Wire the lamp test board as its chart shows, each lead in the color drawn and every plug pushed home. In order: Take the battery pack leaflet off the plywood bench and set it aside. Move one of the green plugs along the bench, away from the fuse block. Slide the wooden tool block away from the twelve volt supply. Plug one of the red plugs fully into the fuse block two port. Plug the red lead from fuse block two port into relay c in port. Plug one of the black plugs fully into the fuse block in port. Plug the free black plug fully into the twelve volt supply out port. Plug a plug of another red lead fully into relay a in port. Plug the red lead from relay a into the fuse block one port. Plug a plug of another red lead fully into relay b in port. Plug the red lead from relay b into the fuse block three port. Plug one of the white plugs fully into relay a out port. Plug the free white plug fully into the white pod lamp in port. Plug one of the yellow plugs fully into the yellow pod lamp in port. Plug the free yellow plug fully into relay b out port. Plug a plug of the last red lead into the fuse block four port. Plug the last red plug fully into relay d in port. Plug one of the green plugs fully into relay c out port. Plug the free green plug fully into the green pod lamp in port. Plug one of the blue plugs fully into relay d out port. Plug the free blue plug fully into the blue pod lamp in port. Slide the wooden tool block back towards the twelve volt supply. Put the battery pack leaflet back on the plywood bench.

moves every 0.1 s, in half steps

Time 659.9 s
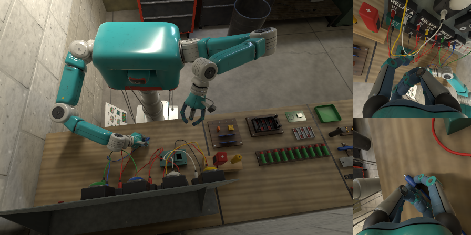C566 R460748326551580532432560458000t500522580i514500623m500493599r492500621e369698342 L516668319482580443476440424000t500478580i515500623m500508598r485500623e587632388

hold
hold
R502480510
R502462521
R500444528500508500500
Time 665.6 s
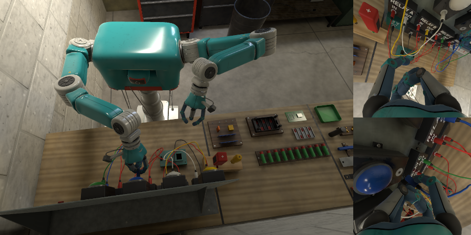C566 R467676272508582444530552580000t500522580i514500623m500493599r493500621e404647342 L516668319482580443476440424000t500478580i515500623m500507598r485500623e587632388

hold
R500496497500498500500
R501494493501494501500
R503494491501492501500
R503494491501494501500
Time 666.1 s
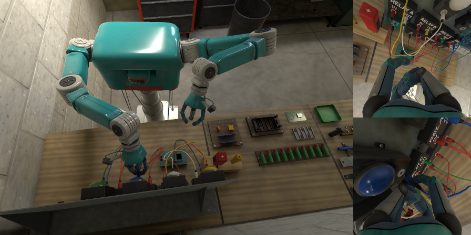C566 R467676271510583445527551582000t500522580i514500623m500492598r493500621e405648342 L516668319482580443476440424000t500478580i515500623m500508598r485500623e587632388

R500496492
R499496493500498500500
R500496497
hold
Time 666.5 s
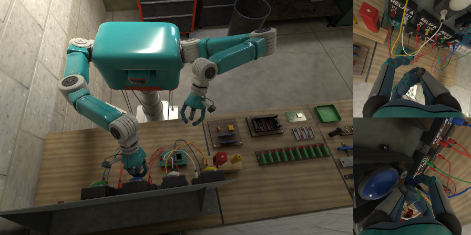C566 R467676269511583445525551582000t500522580i514500623m500493598r493500621e407648343 L516668319482580443476440424000t500478580i515500623m500507598r485500623e587632388

hold
hold
R500498500
R500498497
hold
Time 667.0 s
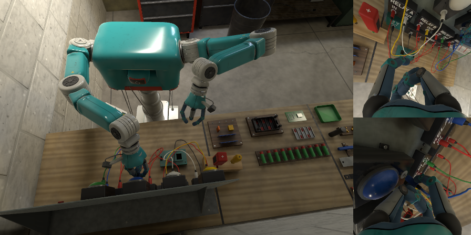C566 R468676269511583445525551582000t500522580i514500623m500493599r493500621e408648343 L516668319482580443476440424000t500478580i515500623m500508598r485500623e587632388

R499496499
hold
hold
hold
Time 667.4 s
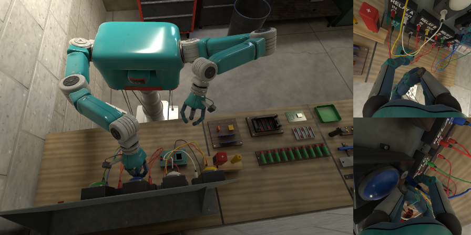C566 R468676268511583445525551582000t500522580i514500623m500492598r493500621e408648343 L516668319482580443476440424000t500478580i515500623m500507598r485500623e587632388

R499498499500500497500
R499498496500500494500
R496498493501500487500
R494498494503502477500
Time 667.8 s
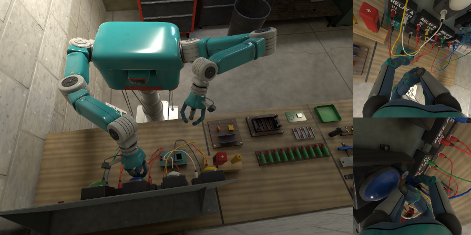C566 R468675268515583446527550583000t500522580i515500623m500493599r493500621e406649342 L516668319482580443476440424000t500478580i515500623m500507598r485500623e587632388

R494500494504502467500
R493500493504500465500
R496500493501500484500
R499500493499500513500
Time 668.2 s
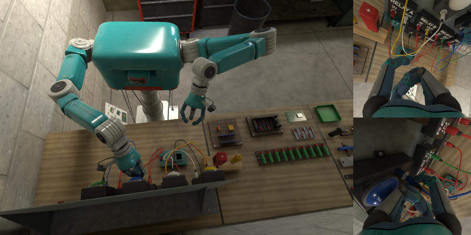C566 R467675268530580447536542584000t500522580i515500623m500492598r493500621e397652339 L516668319482580443476440424000t500478580i515500623m500508597r485500623e587632388

R504500493496500533500
R504500493495502537500
R501498496496502527500
hold
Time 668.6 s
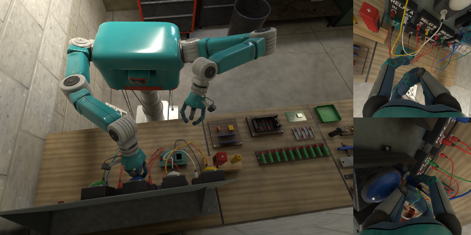C566 R468675267513583445527550582000t500522580i515500623m500493598r494500620e409648343 L516668319482580442476440424000t500478580i515500623m500507598r485500623e587632388

R496500496499500504500
hold
Ri486500493m500491492r513500492
Ri503500499m500491489r491500500
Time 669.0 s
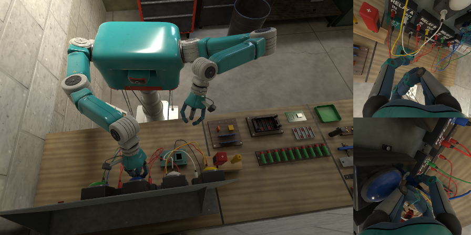C566 R468675267511583445525551582000t500522580i516500624m500493599r493500620e409648343 L516668319482580443476440424000t500478580i515500623m500508598r485500623e587632388

Ri504500499
Ri505500498r491500500
Rt500501507i503500500r490500500
Rt500501509i499500501m500491489r494500501
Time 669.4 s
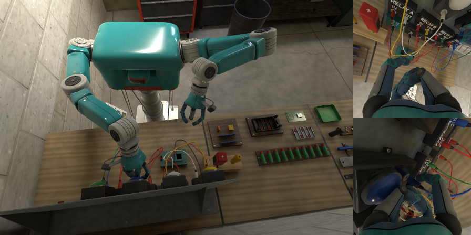C566 R467676267511583445525552582000t500522580i520500622m500493598r483500620e409648343 L516668319482580443476440424000t500478580i515500623m500507598r485500623e587632388

Rt500501510r497500501
Rt500500508r500500501
Rt500499507i498500500m500490489
Rt500498506r501500500
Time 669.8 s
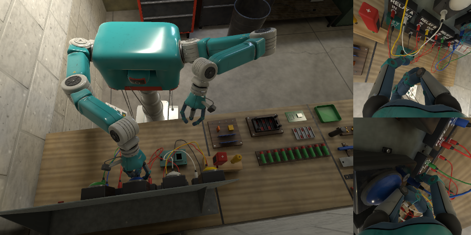C566 R467676267511583445525551582000t500522580i517500623m500493599r481500621e409648343 L516668319482580443476440424000t500478580i515500623m500507598r485500623e587632388

Rt500497505
Rm500490489
Rt500497506m500491489
Rt500499508i499500500
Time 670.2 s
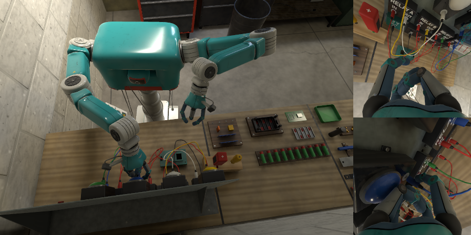C566 R468676267511583445525551582000t500520579i517500623m500491597r482500621e409648343 L516668319482580443476440424000t500478580i515500623m500508597r485500623e587632388

R499496499500498500500t500500509
R497496500499492499500t500502511i498500500
R497498503497488500500t500503513i498500499
R496500507497488500500t500503509
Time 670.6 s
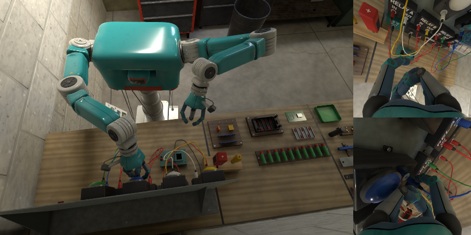C566 R467676267514582444520553582000t500523581i516500623m500493600r482500621e406649342 L516668318482580443476440424000t500478580i515500623m500507598r485500623e587632388

R499498510497488500500t500501505i500500499r501500501
R499498510496488499500i501500500m500490488
R497498509496488499500t500501504
R496498507496488499500t500501505i501500501
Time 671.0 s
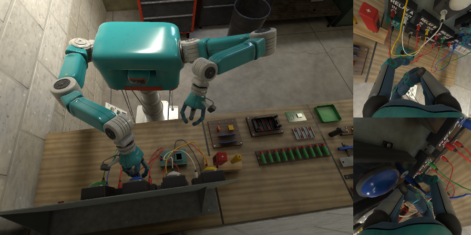C566 R467676269520580443513555582000t500522580i516500623m500493598r483500622e400649341 L516668319482580443476440424000t500478580i515500623m500508598r485500623e587632388

R499498507496488499500
R499500507496488499500r501500501
R499498507497488500500i499500500
R497498506497490500500
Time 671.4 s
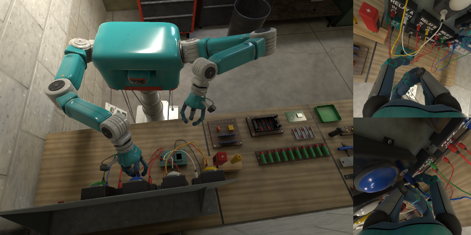C566 R467676270525578443507557582000t500522580i517500624m500493598r483500623e395650340 L516668319482580443476440424000t500478580i515500623m500507598r485500623e587632388

R499498504497492500500
hold
Rt500501505
hold
Ri499500500r502500500
Ri484500493r515500494
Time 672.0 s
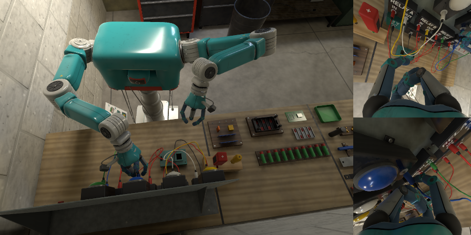C566 R467676270527578443504558581000t500522580i516500623m500493598r484500623e393651339 L516668319482580443476440424000t500478580i515500623m500508598r485500623e587632388

Ri481500490r519500490
Ri491500496r518500489
Ri484500491r518500488
Ri482500488m500491489r517500488
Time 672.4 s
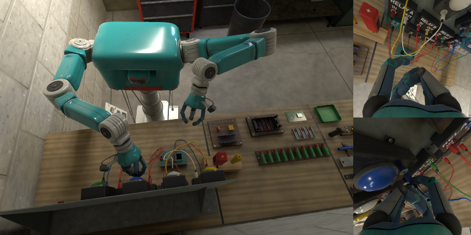C566 R467676270527578443505558581000t500522580i511500622m500493598r492500620e393650339 L516668319482580443476440424000t500478580i515500623m500507598r485500623e587632388

Rr517500488
hold
Ri483500489r517500487
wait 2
R503498503
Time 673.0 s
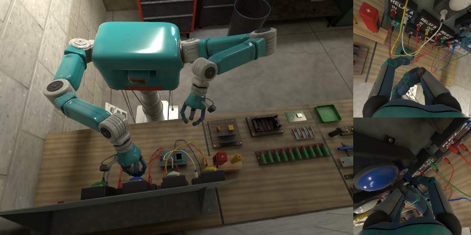C566 R467676270527578443504558581000t500522580i510500621m500493598r492500620e393650339 L516668319482580443476440424000t500478580i515500623m500508598r485500623e587632388

R506498503
R503496500500500492500
R500496497501500484500
R496498493503500477500
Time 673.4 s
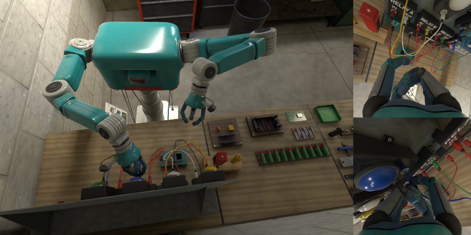C566 R467676270532576444509557582000t500522580i510500621m500493598r492500620e392652339 L516668319482580443476440424000t500478580i515500623m500507598r485500623e587632388

R497500492502500472500
R497500492504500470500
R497500494503500475500
R497498500501500484500
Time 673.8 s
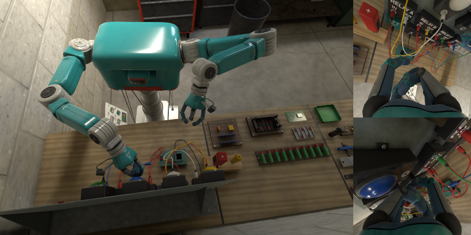C566 R467677268545570445519553583000t500522580i506500619m500493598r498500615e385657338 L516668318482580443476440424000t500478580i515500623m500507598r485500623e587632388

hold
hold
hold
hold
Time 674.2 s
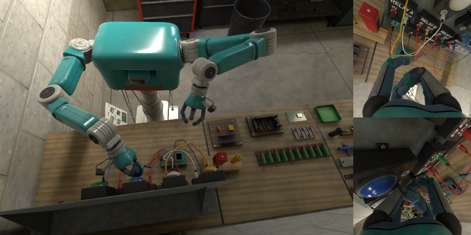C566 R467676268547569445520552583000t500522580i506500619m500493597r498500615e384657337 L516668319482580443476440424000t500478580i515500623m500508597r485500623e587632388

hold
R500496500
hold
hold
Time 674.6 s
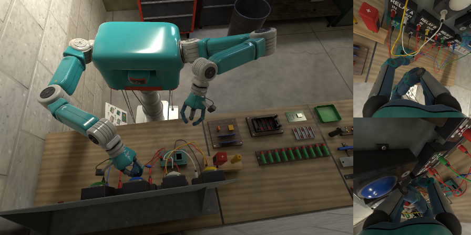C566 R467676268547569445520552583000t500522580i506500619m500493598r498500615e384657337 L516668319482580443476440424000t500478580i515500623m500507598r485500623e587632388

hold
R500498503i503500503m500492497r500500503
Ri511500505m500490489r486500508
Ri510500504r486500507
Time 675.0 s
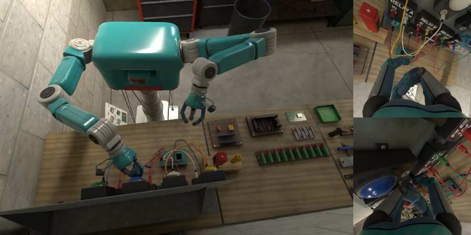C566 R467676268547569445520552583000t500522580i511500622m500493600r492500620e384657337 L516668319482580443476440424000t500478580i515500623m500508598r485500623e587632388

hold
hold
hold
Rm500491489
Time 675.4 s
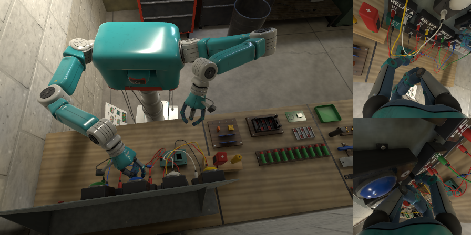C566 R467676268547569445520552583000t500522580i516500623m500492598r484500623e384657337 L516668319482580443476440424000t500478580i515500623m500507598r485500623e587632388

hold
hold
R499500510
R497502517
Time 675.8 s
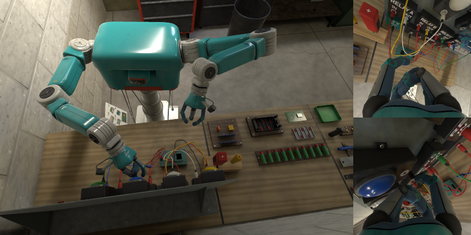C566 R467677269547569445520552583000t500522580i516500623m500493598r484500623e383657337 L516668319482580443476440424000t500478580i515500623m500507598r485500623e587632388

R497500514
hold
hold
hold
R490486519
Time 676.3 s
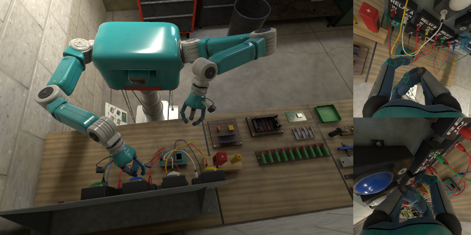C566 R467677270547569445520552583000t500522580i516500623m500492598r484500623e382657337 L516668319482580443476440424000t500478580i515500623m500508598r485500623e587632388

R481474537
R468462553501500499500
R458460563503500497500
R444464566504500496500
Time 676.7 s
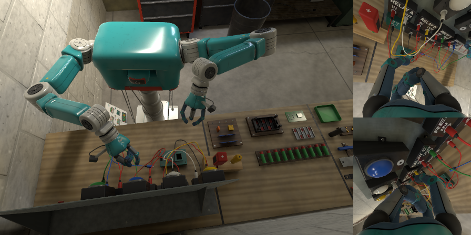C566 R462672279547569446520552583000t500522580i516500623m500493598r484500623e372654339 L516668319482580443476440424000t500478580i515500623m500507598r485500623e587632388

R434474564506500497500
R421488552508500497500
R413502535508500497500
R410518515508500497500
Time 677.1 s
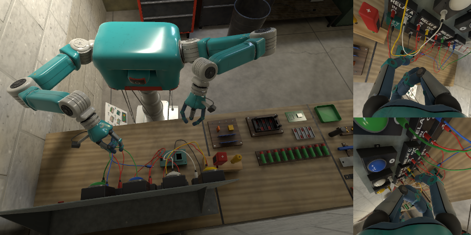C566 R444668291549570449522547586000t500522580i516500623m500492598r484500623e354654345 L516668319482580443476440424000t500478580i515500623m500508598r485500623e587632388

R412528501507500496500
R415540490507500496500
R421548484507500496500
R437560472508500497500
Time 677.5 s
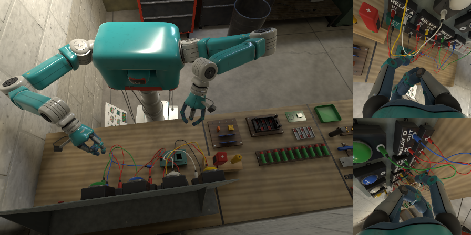C566 R428675290551571452523542587000t500522580i516500623m500492598r484500623e340662352 L516668319482580443476440424000t500478580i515500623m500507598r485500623e587632388

R459570462506500497500
R480576458504500499500
R494574455504500499500
R505566458
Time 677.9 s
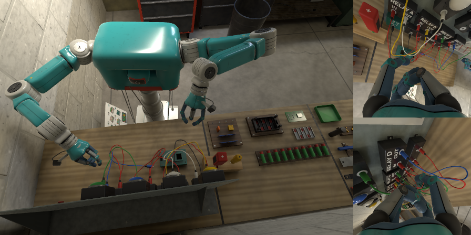C566 R420693280553572456524537590000t500522580i516500623m500493598r484500623e339671351 L516668319482580443476440424000t500478580i515500623m500508598r485500623e587632388

R512556462
R515538470500500500500
R514520480
R508510491
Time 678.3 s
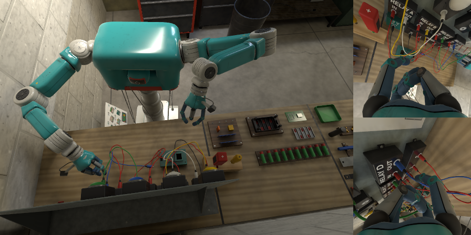C566 R423702273553572456524537590000t500522580i516500623m500492598r484500623e344676348 L516668319482580443476440424000t500478580i515500623m500508598r485500623e587632388

R504502499
R503498500
hold
hold
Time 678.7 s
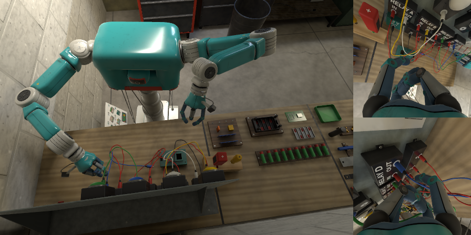C566 R424703273553572456524537590000t500522580i516500623m500493598r484500623e345676347 L516668319482580443476440424000t500478580i515500623m500507598r485500623e587632388

hold
hold
R500496503503504500500
R501498501504510501500
R501500501506512500500
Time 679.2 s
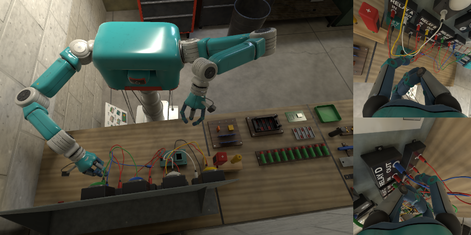C566 R424703273551574455528535589000t500522580i516500623m500492598r484500623e346676347 L516668319482580443476440424000t500478580i515500623m500508597r485500623e587632388

R503498503507510501500
R501498501507510501500
R503498500507512501500
R501500501507512501500
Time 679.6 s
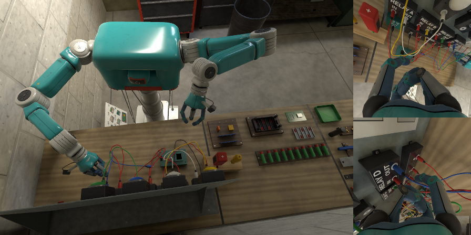C566 R424704273547576455535530589000t500522580i516500623m500493598r484500623e347675346 L516668319482580443476440424000t500478580i515500623m500507598r485500623e587632388

R503498503504510501500
R503498503504510501500
R503498503507510501500
R503498500507512501500
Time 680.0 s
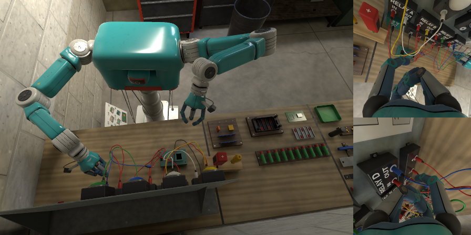C566 R424704273543578455541527587000t500522580i516500623m500493598r484500623e349673345 L516668319482580443476440424000t500478580i515500623m500508598r485500623e587632388

R503500500507512501500
R501500501507510501500
R501498501507510501500
R503498503506512500500
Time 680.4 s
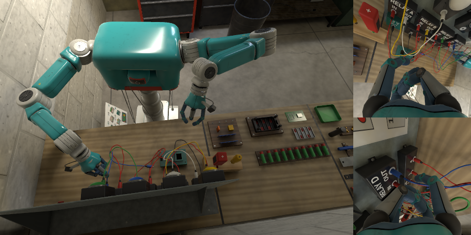C566 R425704273538581456549522584000t500522580i516500623m500492598r484500623e351672344 L516668319482580443476440424000t500478580i515500623m500507598r485500623e587632388

R503498503506512500500
R501498501507510501500
R501498501506510503500
R501500501506510503500
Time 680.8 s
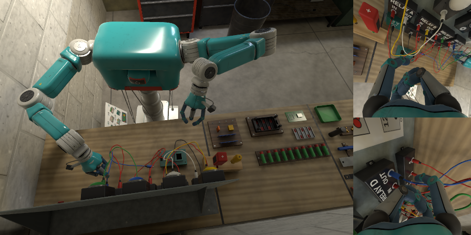C566 R425705273534584457555519581000t500522580i516500623m500493598r484500623e353671343 L516668319482580443476440424000t500478580i515500623m500507598r485500623e587632388

R503500500507512501500
R503498500507512501500e514490494
R503498503506510500500
R501498501506510500500
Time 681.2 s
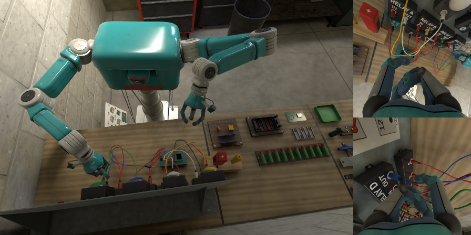C566 R426705273530586459561516578000t500522580i516500623m500492598r484500623e355670342 L516668319482580443476440424000t500478580i515500623m500508597r485500623e587631388

R501500501507510501500
R503498500507510501500
R504498501507512501500
R501500501506512503500
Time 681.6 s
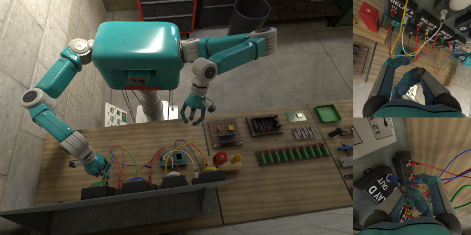C566 R426706273526589461568512573000t500522580i516500623m500493598r484500623e358669341 L516668319482580443476440424000t500478580i515500623m500507598r485500623e587631388

R501500501506510503500
R503498503506510500500
R503498503506512500500
R501498501507512501500
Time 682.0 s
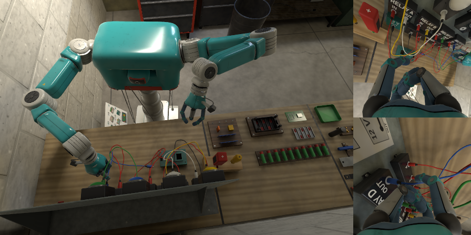C566 R426706273522590463573509567000t500522580i516500623m500493598r484500623e361668340 L516668319482580443476440424000t500478580i515500623m500508598r485500623e587631388

R503498500507510501500
R503498500507510501500
R501500501504510501500
R500498503503506500500
